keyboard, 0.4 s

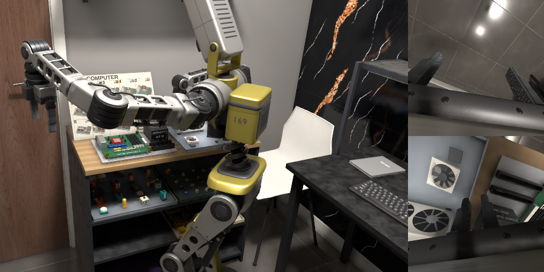R -69 702 1636, 0 100 0, -54 -1 -84, 18. L -444 466 1053, 0 100 0, 69 0 -72, 110. Base. Camera 798, 3 41 91, 100 -7 0

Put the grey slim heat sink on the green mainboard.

R> d83 f12 w45 q13 z7
